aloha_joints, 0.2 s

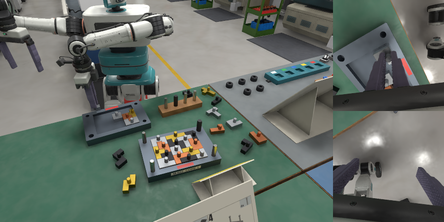R joints 126 73 -95 109 -69 114 -125, 360 -371 219, 0 0 -100, -26 -97 1, 128. L joints 107 -5 -103 66 111 -85 -21, 474 -74 93, 0 0 -100, -100 -2 0, 13. Torso joints 312. Base. Camera 1211 239 638, -78 0 -63, 2 100 -2
[1.868, -0.083, -1.791, 1.155, 1.941, -1.478, -0.359, 0.10, 2.199, 1.268, -1.664, 1.903, -1.211, 1.988, -2.180, 1.00, 0.312, 0.000, 0.000, 0.000]

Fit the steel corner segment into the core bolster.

[1.840, -0.079, -1.804, 1.168, 1.918, -1.452, -0.343, 0.00, 2.200, 1.269, -1.664, 1.905, -1.210, 1.988, -2.179, 1.00, 0.312, 0.000, 0.000, 0.000]
